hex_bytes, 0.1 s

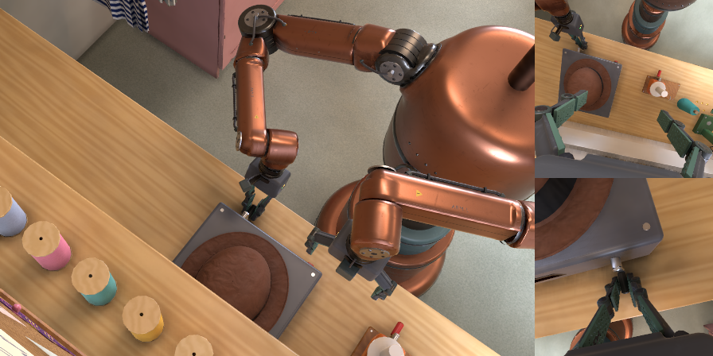R 97 1624 561, -20 94 -28, -82 0 57, 17. L 253 1219 302, 0 100 0, 82 0 -58, 138. Camera 1650, 8 92 37, 100 -9 0

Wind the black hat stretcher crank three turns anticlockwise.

81985F7C2800800800E30800801800800800800001
